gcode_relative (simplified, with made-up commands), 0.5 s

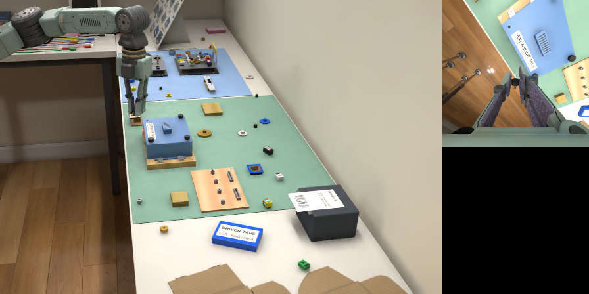R 817 -89 932, -2 -5 -100, 86 -51 1, 14. Base. Camera 771 -1515 1578, 18 86 -48, 98 -19 2

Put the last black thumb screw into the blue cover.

G91 G1 X38.3 Y56.0 Z-10.3 A1.6 B-0.9 C-50.1 S9.3
